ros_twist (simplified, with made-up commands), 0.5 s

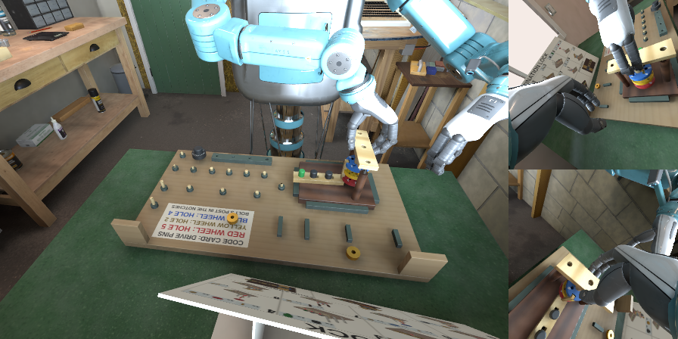R 426 178 952, 2 -8 -100, -1 100 -8, 35, tips 15 21 124, 24 71 125, 6 71 125. L 493 312 971, 0 0 -100, -64 77 0, 28, tips 15 -25 125, 24 -68 126, 6 -68 125. Base. Camera 925 5 1306, -74 -12 -66, -14 99 -3

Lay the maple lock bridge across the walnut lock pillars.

right_twist: {linear: {x: 0.001, y: 0.001, z: -0.016}, angular: {x: 0.17, y: 0.00, z: 0.00}}
right_gripper: {position: 0.020}
right_thumb: {thumb_x: 0.000, thumb_y: 0.000, thumb_z: 0.000}
right_index: {index_x: 0.000, index_y: 0.000, index_z: 0.000}
right_middle: {middle_x: 0.000, middle_y: 0.000, middle_z: 0.000}
left_twist: {linear: {x: 0.000, y: 0.000, z: 0.000}, angular: {x: 0.00, y: 0.00, z: 0.00}}
left_gripper: {position: 0.027}
left_thumb: {thumb_x: 0.000, thumb_y: 0.000, thumb_z: 0.000}
left_index: {index_x: 0.000, index_y: 0.000, index_z: 0.000}
left_middle: {middle_x: 0.000, middle_y: 0.000, middle_z: 0.000}
cmd_vel: {linear: {x: 0.000, y: 0.000}, angular: {z: 0.000}}
